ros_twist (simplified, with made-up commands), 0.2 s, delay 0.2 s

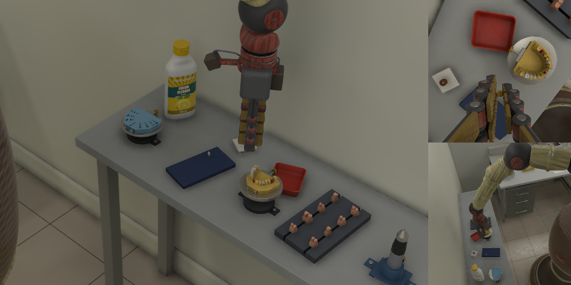R 455 -449 110, 1 0 -100, -98 -22 -1, 7. Camera -583 -682 947, 75 22 -63, 32 -95 5

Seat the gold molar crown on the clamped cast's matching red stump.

twist: {linear: {x: -0.080, y: -0.107, z: -0.004}, angular: {x: 0.03, y: -0.03, z: 1.12}}
gripper: {position: 0.005}
